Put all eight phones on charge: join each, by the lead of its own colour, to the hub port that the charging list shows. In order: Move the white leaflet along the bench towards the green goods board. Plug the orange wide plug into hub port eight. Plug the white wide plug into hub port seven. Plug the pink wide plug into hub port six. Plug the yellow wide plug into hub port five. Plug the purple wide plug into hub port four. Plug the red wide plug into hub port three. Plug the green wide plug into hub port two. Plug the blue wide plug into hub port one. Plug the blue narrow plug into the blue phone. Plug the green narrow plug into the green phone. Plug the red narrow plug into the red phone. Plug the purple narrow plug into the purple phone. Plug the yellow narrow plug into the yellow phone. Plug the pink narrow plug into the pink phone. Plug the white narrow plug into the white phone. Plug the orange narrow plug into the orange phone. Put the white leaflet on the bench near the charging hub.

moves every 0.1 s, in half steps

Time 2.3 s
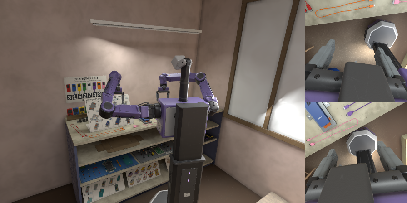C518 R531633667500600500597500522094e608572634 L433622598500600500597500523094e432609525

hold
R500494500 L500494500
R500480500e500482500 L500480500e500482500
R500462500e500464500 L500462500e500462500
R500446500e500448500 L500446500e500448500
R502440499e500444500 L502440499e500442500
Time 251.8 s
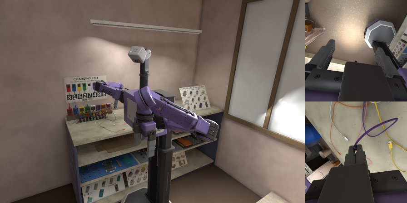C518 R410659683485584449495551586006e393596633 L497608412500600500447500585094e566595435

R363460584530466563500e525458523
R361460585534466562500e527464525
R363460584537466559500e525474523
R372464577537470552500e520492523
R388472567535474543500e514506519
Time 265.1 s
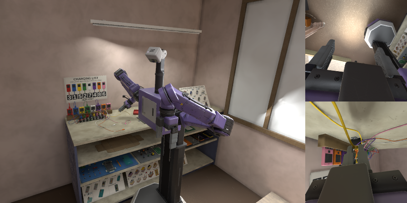C518 R422674694425566494520514403012e431571651 L520608428500600500449500586094e590595449

R400426478567460492500e451452366
R396422476568458491500e454464354
R396424476569456488500e458480346
R396434476568456486500e464500354
R396446476567456482500e468520359
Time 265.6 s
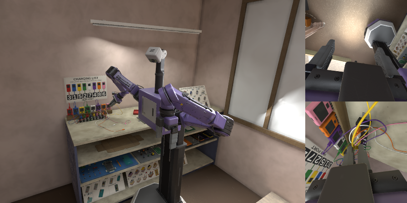C518 R400658689431572507550555433012e422564620 L520609428500600500449500586094e590595449

R396458476566454480500e473538368
R396464476564454479500e476554375
R397468477563454477500e481564389
R396470476562454476500e485572401
R396480476562452473500e489578416
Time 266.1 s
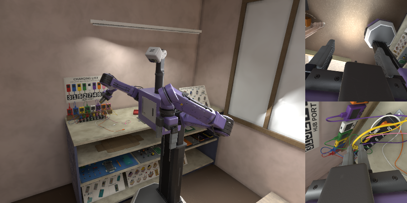C518 R375649684438576522576564491012e416576594 L520609428500600500449500586094e590595449

R396490476560452470500e490584430
R398502475559452468500e491590444
R397510477557452467500e491592459
R399514476555452466500e492592473
R400514478553454465500
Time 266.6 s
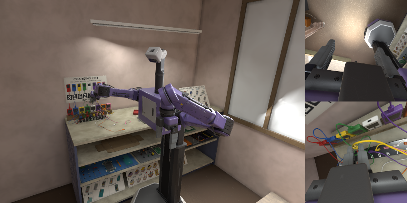C518 R352649678447577535582536545012e414595583 L520609428500600500449500586094e590595449

R408508482547458467500
R419504489538464471500
R435508504527474479500
R448516517516484488500
R459530529508492494500e483534548
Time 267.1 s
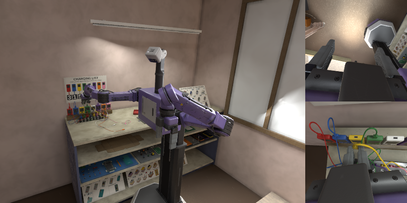C518 R335651676453577543571504570012e412606586 L520609428500600500449500586094e590595449

R465534534
R473530533
R481522524
R491512514
R498506507
